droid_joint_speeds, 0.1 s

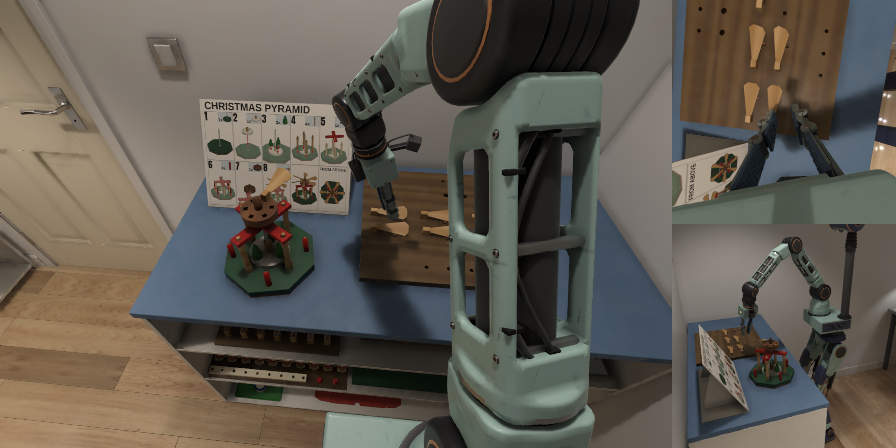R joints -11 31 9 99 -29 54 105, 540 65 148, 10 -31 -95, -93 -36 2, 26. Torso joints 406. Base. Head 5 48. Camera -2 142 680, 67 6 -74, 9 -100 0

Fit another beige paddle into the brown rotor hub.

[0.17, 0.33, -0.25, -0.28, 0.09, 0.02, 0.19, 0.81, 0.000, 0.000, 0.000, 0.00, 0.00, 0.00]
